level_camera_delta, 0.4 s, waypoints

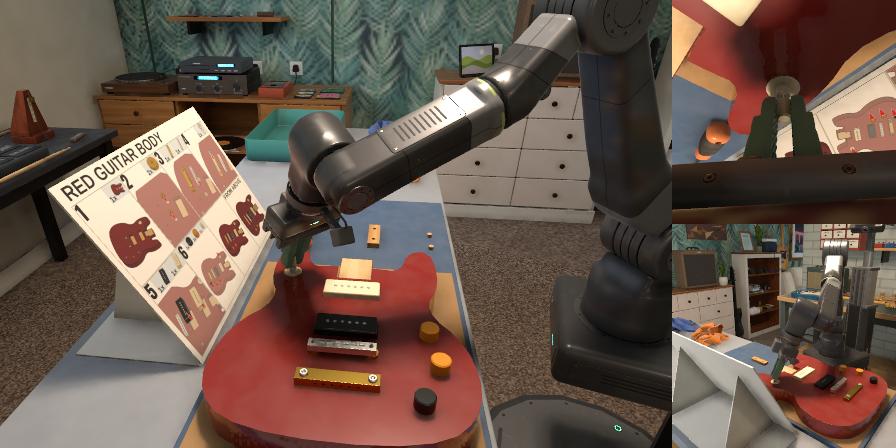R -72 387 617, -25 92 29, -76 0 -64, 11. Camera 471, 0 47 88, 100 0 0

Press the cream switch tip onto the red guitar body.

R501509500500500500489
